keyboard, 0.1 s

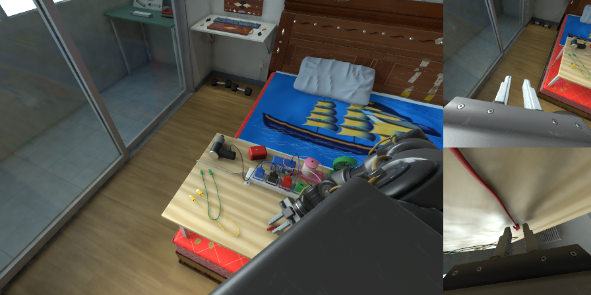R 202 822 329, -67 71 -23, 32 0 -95, 24. L -568 454 162, -2 62 78, 97 19 -13, 25. Base. Head -35 48. Camera 1601, 0 74 67, 100 0 0

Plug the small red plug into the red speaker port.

R> x15
